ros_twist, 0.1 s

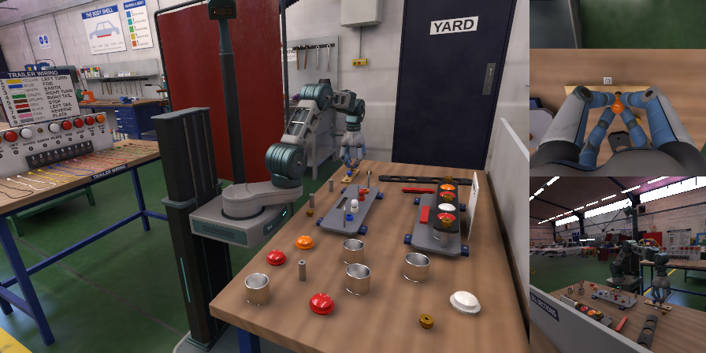R 306 550 58, 0 0 -100, 71 71 0, 18, tips 0 -18 156, 18 0 156, 0 18 157, -18 0 156. Base. Camera 642 -802 524, -48 80 -35, 87 49 -7

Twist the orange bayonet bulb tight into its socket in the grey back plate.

twist: {linear: {x: 0.048, y: -0.102, z: 0.155}, angular: {x: 0.01, y: 0.00, z: 0.18}}
gripper: {position: 0.003}
thumb: {thumb_x: 0.000, thumb_y: 0.000, thumb_z: 0.000}
index: {index_x: 0.000, index_y: 0.000, index_z: 0.000}
middle: {middle_x: 0.000, middle_y: 0.000, middle_z: 0.000}
ring: {ring_x: 0.000, ring_y: 0.000, ring_z: 0.000}
cmd_vel: {linear: {x: 0.000, y: 0.000}, angular: {z: 0.00}}
